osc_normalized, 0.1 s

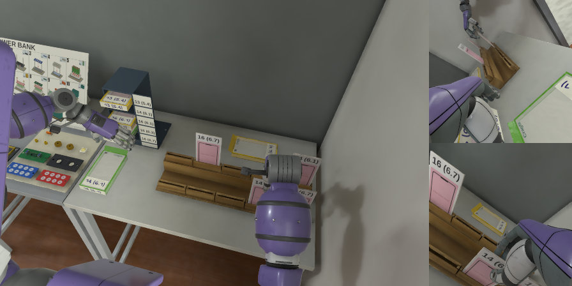R 537 -387 153, 0 0 -100, 100 -1 0, 23, tips 15 28 124, 23 66 125, 6 66 125, -10 40 66. L 610 146 91, 26 -4 -97, 1 100 -3, 96, tips 15 16 121, 21 -106 124, 4 -110 124, -13 -110 120. Base. Camera -6 -326 857, 68 13 -72, 23 -97 5

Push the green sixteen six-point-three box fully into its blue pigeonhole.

[0.000, 0.000, 0.000, 0.000, 0.000, 0.000, 0.51, 0.000, 0.000, 0.000, 0.000, 0.000, 0.000, 0.000, 0.000, 0.000, 0.000, 0.000, 0.000, 0.013, -0.062, -0.001, 0.000, 0.000, 0.000, -0.99, 0.000, 0.000, 0.000, 0.000, 0.000, 0.000, 0.000, 0.000, 0.000, 0.000, 0.000, 0.000, 0.000, 0.000, 0.000]
